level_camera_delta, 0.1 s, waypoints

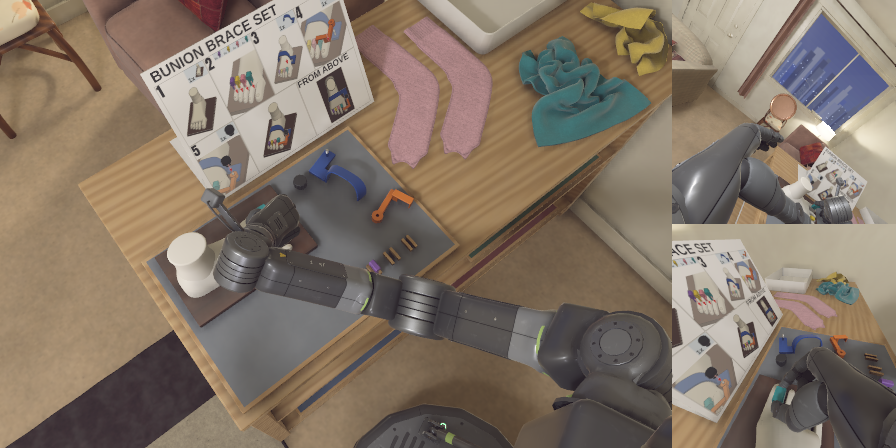R -136 924 444, -36 82 44, 79 3 61, 8, tips 15 31 124, 15 62 126, 6 45 63, -10 43 56, -22 42 51. L -305 642 -35, 38 21 90, 92 -2 -38, 96, tips 15 12 123, 21 -106 124, 4 -106 125, -13 -107 122, -28 -104 102. Base. Camera 1019, 0 91 41, 100 0 0

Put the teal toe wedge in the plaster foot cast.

R500526498503502506492t501515496i502486495m500500500r500500500l501500501 L499500500500500500500 B500500500
